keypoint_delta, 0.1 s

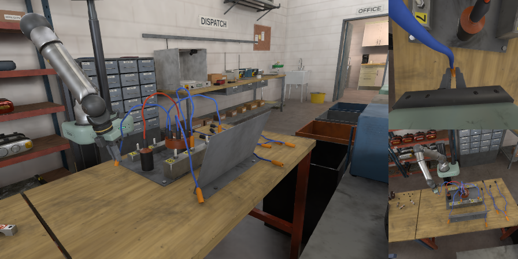R -323 350 827, 18 97 16, 85 -7 -52, 10. Base. Camera 444, -1 29 96, 100 5 0

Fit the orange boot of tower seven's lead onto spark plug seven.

R502491532520488528502491539 B500500500
